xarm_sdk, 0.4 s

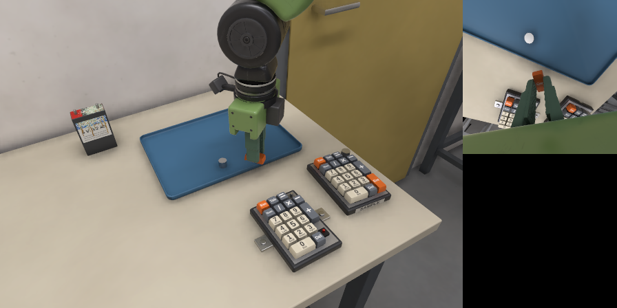R 761 -17 49, 0 -1 -100, -15 -99 1, 15. Base. Camera 655 434 452, 24 -72 -65, -96 -28 -5
arm.set_servo_cartesian([760.6, -16.7, 48.7, 179.7, -0.3, -8.6])
arm.set_gripper_position(122)
base.move(0.0, 0.0, 0.0)

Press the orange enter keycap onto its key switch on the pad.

arm.set_servo_cartesian([684.3, 48.5, 48.7, 180.0, -0.3, -30.1])
arm.set_gripper_position(0)
base.move(0.1, 0.0, 0.0)
